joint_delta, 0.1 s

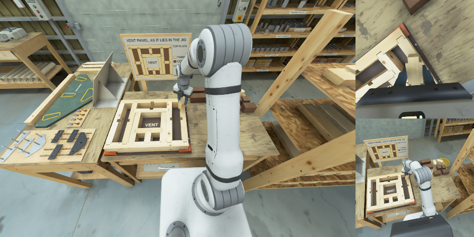R joints -10 28 103 0 49 40, 574 93 161, 0 0 -100, -48 -88 1, 37. Torso joints 543. Base. Head -2 52. Camera -1 147 718, 62 -2 -79, -4 -100 0

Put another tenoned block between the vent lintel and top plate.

R446531446507521476489 B500500500 E500499
